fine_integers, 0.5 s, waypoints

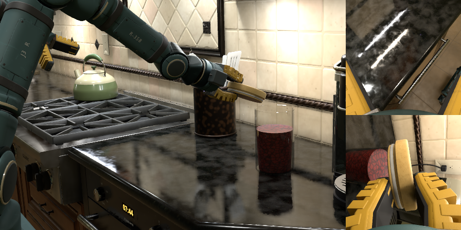R 707 -31 230, 90 -1 -43, 43 0 90, 22. L 410 329 306, 54 -54 -64, -81 -54 -23, 87. Camera -63 -1004 439, 51 83 -22, 85 -53 -5
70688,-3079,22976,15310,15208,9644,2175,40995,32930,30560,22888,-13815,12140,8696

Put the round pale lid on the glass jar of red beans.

76030,-6896,23302,15929,15824,9108,639,41004,32929,30561,22884,-13817,12132,8702
